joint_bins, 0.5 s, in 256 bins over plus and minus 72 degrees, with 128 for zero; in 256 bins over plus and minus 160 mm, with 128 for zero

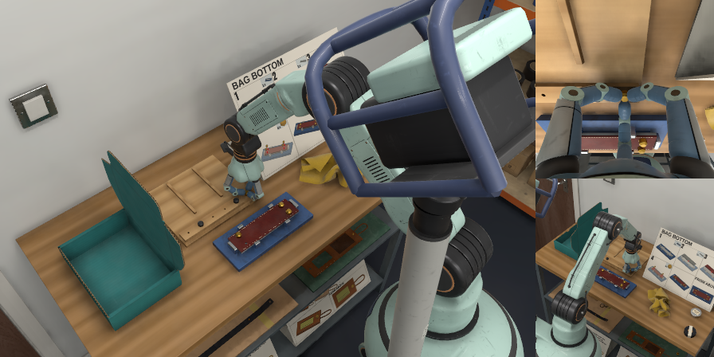R joints -4 40 93 0 41 126, 522 35 22, -1 0 -100, -54 -84 0, 10, tips 0 -13 132, 11 6 132, -11 6 132. Torso joints 282. Base. Camera -162 612 1095, 48 -46 -75, -69 -73 0

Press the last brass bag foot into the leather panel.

127 119 130 128 135 129 0 128 130 126 126 126 126 130 126 126 128 128 128 128
